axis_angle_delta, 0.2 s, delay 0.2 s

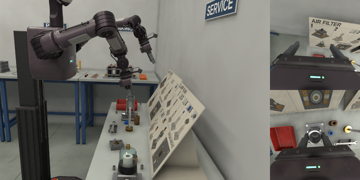R 475 -1 128, 25 0 -97, 1 -100 0, 47. L 611 253 323, 45 2 -89, 4 -100 0, 110. Base. Camera 485 -1217 462, 1 97 -23, 100 0 4

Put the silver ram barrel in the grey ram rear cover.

right position: 0.0 0.0 -2.9; rotation: 0.43 -0.90 0.03 0.1; gripper: 3.7
left position: -0.1 0.0 0.0
base: 0.0 0.0 0.0
